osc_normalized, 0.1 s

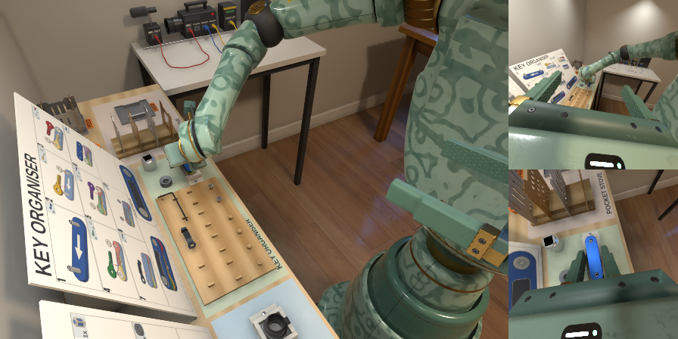R 452 -476 40, -1 -67 -74, -100 1 0, 29. L 341 17 354, 21 -97 -7, -97 -21 -12, 110. Base. Camera 613 134 577, -37 -63 -69, -87 50 1

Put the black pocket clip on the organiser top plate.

[-0.002, 0.001, 0.011, 0.000, 0.000, 0.000, 0.47, 0.000, 0.000, 0.000, 0.000, 0.000, 0.000, -1.00, 0.000, 0.000, 0.000]
